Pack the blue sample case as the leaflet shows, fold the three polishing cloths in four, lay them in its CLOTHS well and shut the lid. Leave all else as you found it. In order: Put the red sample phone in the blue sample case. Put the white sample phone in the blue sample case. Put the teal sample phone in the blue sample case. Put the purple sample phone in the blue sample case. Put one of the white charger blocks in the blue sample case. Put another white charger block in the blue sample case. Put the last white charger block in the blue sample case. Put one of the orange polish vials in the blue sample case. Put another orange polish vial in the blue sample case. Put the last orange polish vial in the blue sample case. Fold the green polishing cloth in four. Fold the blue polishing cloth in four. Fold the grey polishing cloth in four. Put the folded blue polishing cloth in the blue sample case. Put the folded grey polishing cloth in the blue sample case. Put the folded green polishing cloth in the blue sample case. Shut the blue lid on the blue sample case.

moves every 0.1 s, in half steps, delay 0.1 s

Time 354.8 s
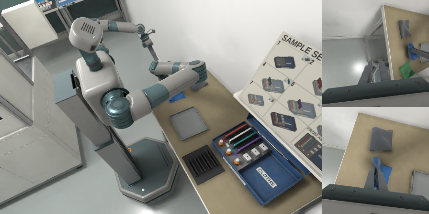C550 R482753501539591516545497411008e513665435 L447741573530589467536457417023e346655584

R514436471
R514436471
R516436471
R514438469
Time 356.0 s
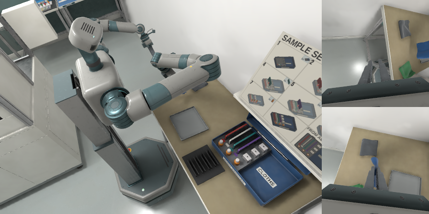C550 R490727485538591519546500411008e525644417 L447741573530589467536457417023e346655584

hold
hold
hold
hold
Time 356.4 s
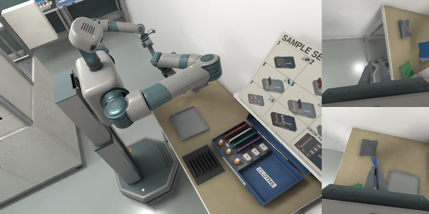C550 R491725484538591519546500411008e526643415 L447741573530589467536457417023e346655584

hold
hold
hold
hold
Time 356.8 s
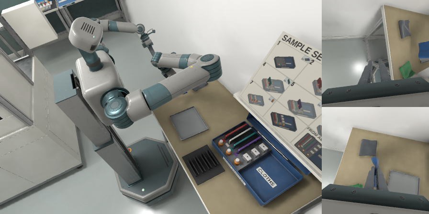C550 R491725484538591519546500411008e526643415 L447741573530589467536457417023e346655584

hold
hold
hold
hold
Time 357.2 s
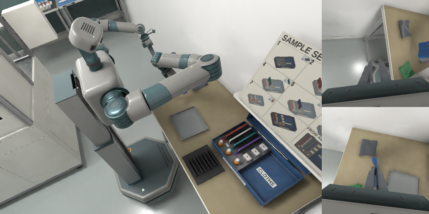C550 R491725484538591519546500411008e526643415 L447741573530589467536457417023e346655584

hold
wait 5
R507496488
R515494477
R528490459
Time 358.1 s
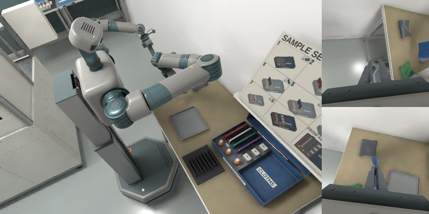C550 R491725484538591519546500411008e526643414 L447741573530589467536457417023e346655584

R539486446
R552482431
R560480421e527480393
R564480415498502502500e524480385
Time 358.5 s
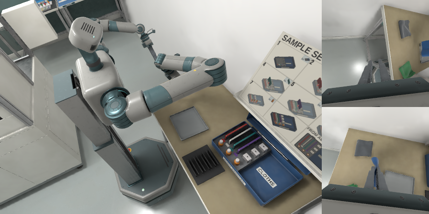C550 R497724476538591519546500411008e530642404 L447741573530589467536457417023e346655584

R564480413e520478377
R566480413e512480378
R564480413e506480376
R565478411
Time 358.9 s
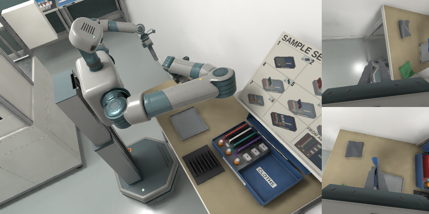C550 R509720462537591519545500411008e533638383 L447741573530589467536457417023e346655584

R563480409
R561482407
R559486405
R555490403500500498500e475500371
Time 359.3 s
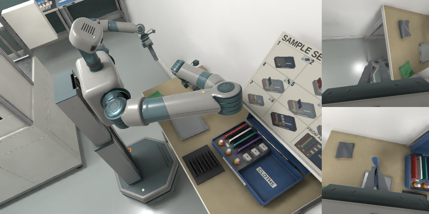C550 R520717447537591518545500411008e533636360 L447741573530589467536457417023e346655584

R551492400e468504372
R549494400500500496500e462506374
R547494398500500496500e454508376
R547494400502500496500e446510375
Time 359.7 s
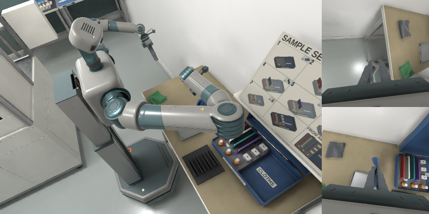C550 R530716430538591519545500411008e528637338 L447741573530589467536457417023e346655584

R549494400
R549494400500500496500
R549494398500500496500
R547494398500502496500 L500498498
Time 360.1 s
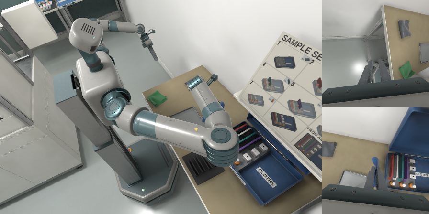C550 R538715413539590520545500411008e518639317 L447741573530589467536457417023e346655584

R547496396500502496500
R547498396498500494500e428520416
R545498396496500494500e430518424
R545498396494500494500e433516435
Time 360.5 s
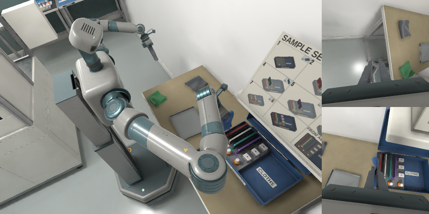C550 R547715396541589520545499411008e505643300 L447741573530589467536457417023e346655584

R543500396494500494500e435520443
R545500396494500494500e435520445
R543500396494500494500
R545500396492502494500
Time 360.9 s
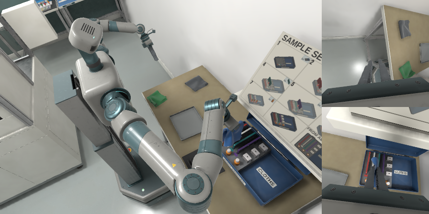C550 R555715379544588518546495411008e493647288 L447741573530589467536457417023e346656585

R545500396492502494500
R543500396494500494500
R543500396494500494500
R545502396494500492500
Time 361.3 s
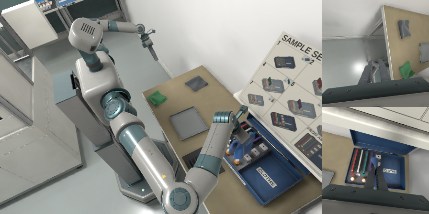C550 R563715361547587514545490411008e484650281 L447741573530589467536457417023e346655585

R547504398492500492500
R553512403488500491500
R557520407486500491500
R561526409484502491500
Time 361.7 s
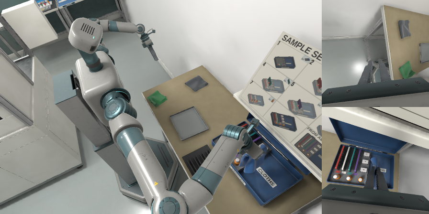C550 R572716344550586511545485412008e476653277 L447741573530589467536457417023e346655585

R562530413484502491500
R566534423484500491500
R567542437486500493500
R564548459488500493500
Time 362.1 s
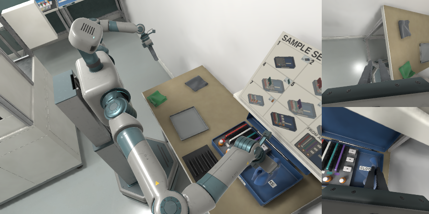C550 R583721329554584504544475414008e477653278 L447741573530590467536457417023e346655585

R557550475
R545542490494500496500
R532530496e535492522 Le500502500
R518516499
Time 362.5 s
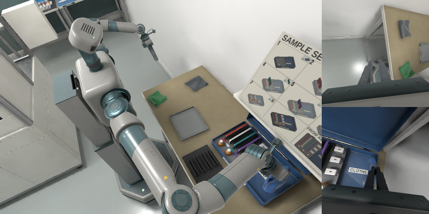C550 R593730323556583499543470415008e484653282 L447741573530590467536457417023e346655585

hold
hold
hold
hold
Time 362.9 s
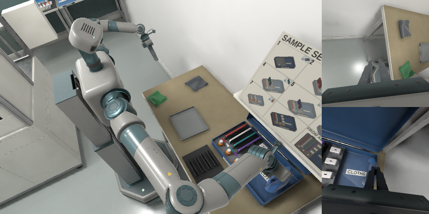C550 R596732323557582499543469415008e487652283 L447741573530590467536457417023e346656585

hold
hold
hold
R498498502
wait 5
